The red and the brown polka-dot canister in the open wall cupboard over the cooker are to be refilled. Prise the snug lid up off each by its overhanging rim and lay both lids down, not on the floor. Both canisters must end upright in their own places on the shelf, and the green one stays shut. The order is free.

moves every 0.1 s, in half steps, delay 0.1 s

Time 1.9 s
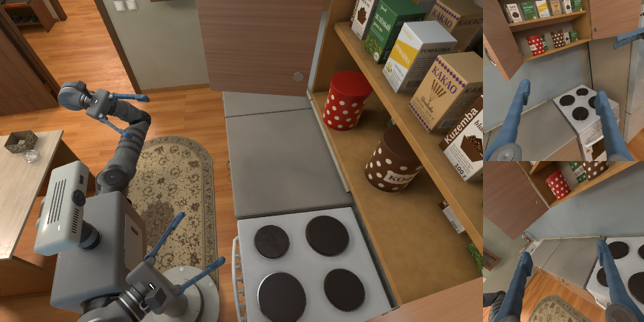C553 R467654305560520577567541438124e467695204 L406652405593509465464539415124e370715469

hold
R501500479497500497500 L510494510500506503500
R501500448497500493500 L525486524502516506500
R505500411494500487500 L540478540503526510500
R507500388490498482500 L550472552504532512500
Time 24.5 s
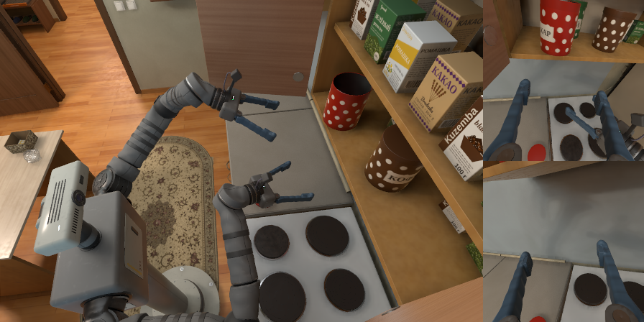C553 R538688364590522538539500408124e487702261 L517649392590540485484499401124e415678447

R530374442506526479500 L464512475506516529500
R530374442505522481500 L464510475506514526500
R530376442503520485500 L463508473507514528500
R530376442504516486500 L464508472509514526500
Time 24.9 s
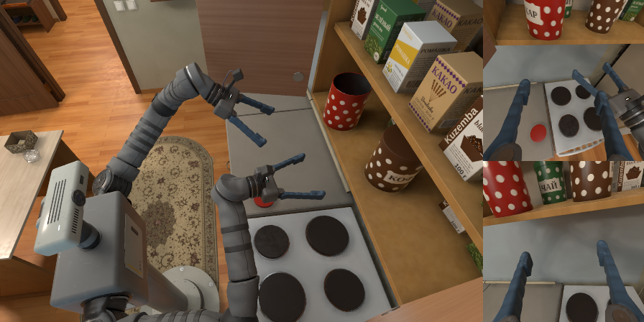C553 R544666354597510524524500403124e486693262 L510651388581555479475499403124e415672445

R529378443503512487500 L467508472507514525500
R528382446502508490500 L470506476508514522500
R525398454501506492500 L472504479506512521500
R519418464 L476502481507510518500
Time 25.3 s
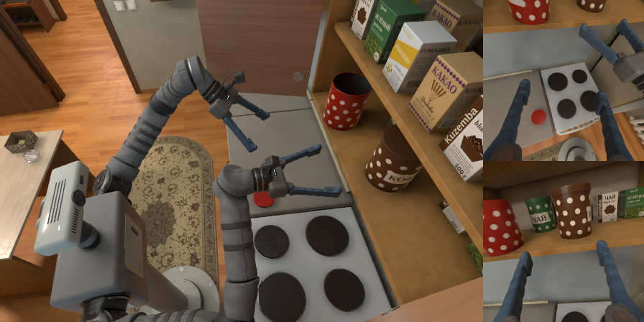C553 R549645345599503516516500401124e484684261 L505653384570567475467499405124e416667441

R511452478 L484502487
R505476491500500497500
hold
hold
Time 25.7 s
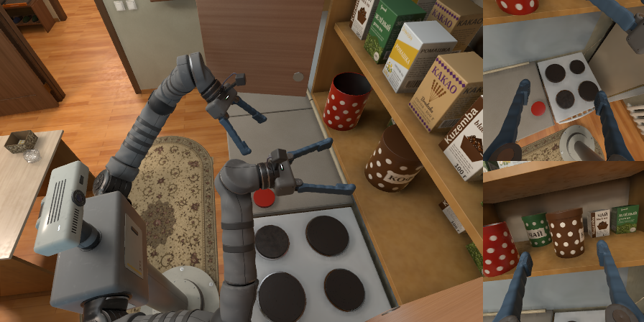C553 R551634340599501515515500401124e482679260 L501653381563573474463499407124e416664438

hold
R517502499
R537502501500502500500
R564500499
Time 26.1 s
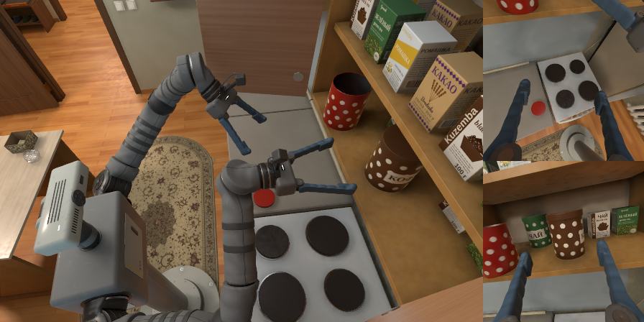C553 R553634340599500515515500401124e482679260 L501653381563573474463499407124e416664438

R581500501
R588498501
R587500502
R579500505
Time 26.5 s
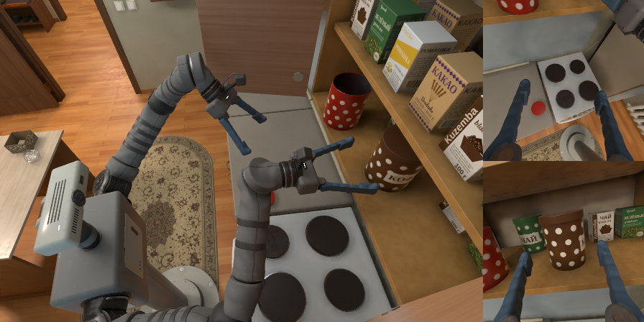C553 R566634340599500514514500401124e482679263 L501653381563573474463499407124e416664438

R572500506
R563500508
R555498507
R546498506
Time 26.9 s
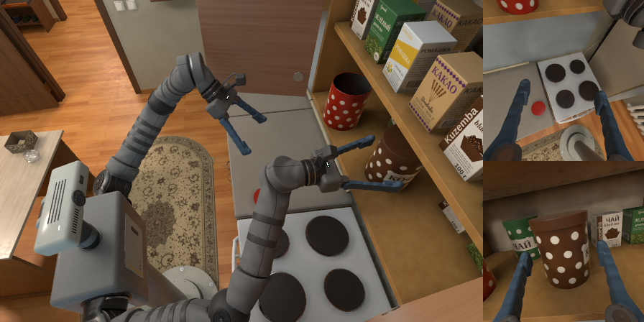C553 R579634341599500514514500401124e481678268 L501653381563573474463499407124e416664438

R541500506502502499500
R532500505
R524500504
R513500500499500498500
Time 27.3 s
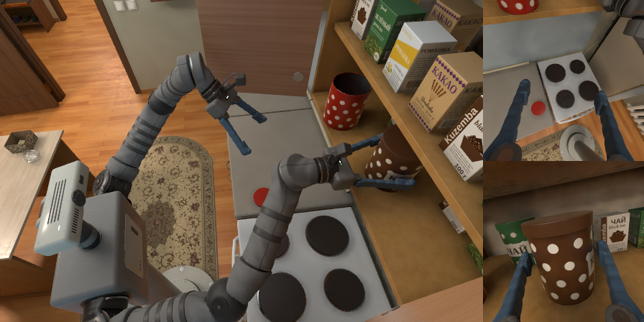C553 R586634342599500513513500401124e480677274 L501653381563573474463499407124e416664438

hold
R502500499
R500500500500500500460
R500500500500500500460
R500500500500500500460
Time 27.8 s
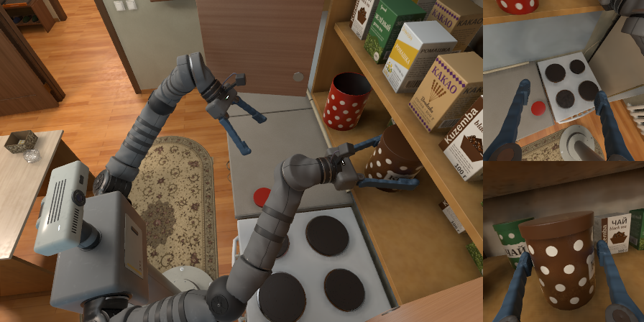C553 R587634342599500513513500401124e480677275 L501653381563573474463499407124e416664438

hold
R500500500500500500460
R500500500500500500460
R500498500500500500490
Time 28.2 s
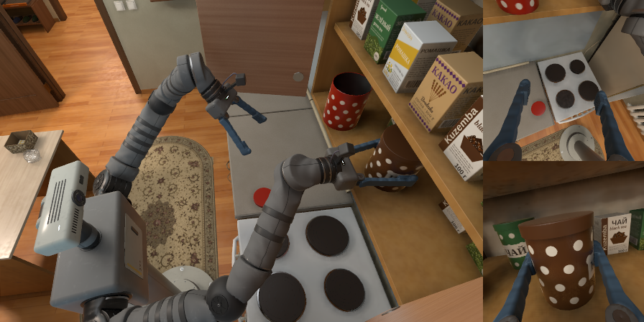C553 R587634342599500513513500401103e480677275 L501653381563573474463499407124e416664438

R500490500500500500490
R500480500500500500490
R500468500
R498464501
R498472501
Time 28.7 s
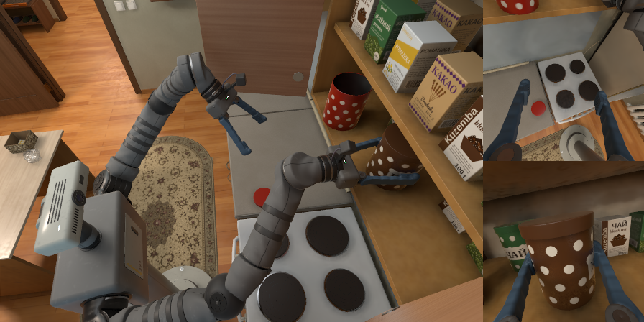C553 R587631342599500513513500401103e479675276 L501653381563573474463499407124e416664438

hold
hold
hold
hold
